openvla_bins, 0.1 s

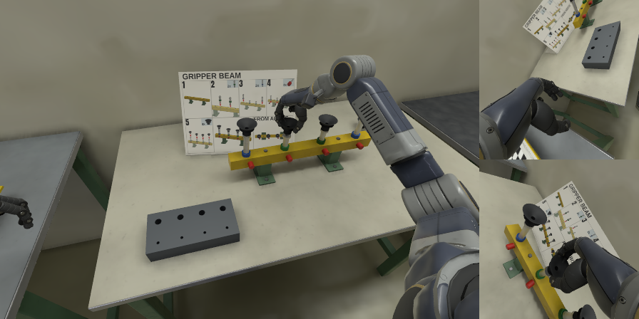R 146 -103 684, -1 65 76, -69 -55 47, 33, tips 14 21 124, 25 69 125, 6 69 126, -10 43 56, -22 41 51. L -459 149 449, 0 71 71, -45 63 -63, 52, tips 15 -13 124, 24 -81 125, 6 -80 125, -10 -40 66, -21 -39 60. Base. Head -13 45. Camera 616, 0 -71 -71

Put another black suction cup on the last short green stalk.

128 128 129 128 128 128 48 128 128 128 128 128 128 128 128 128 128 128 128 128 128 128 128 128 128 128 128 128 138 128 128 128 128 128 128 128 128 128 128 128 128 128 128 128 128 128 128 128 128
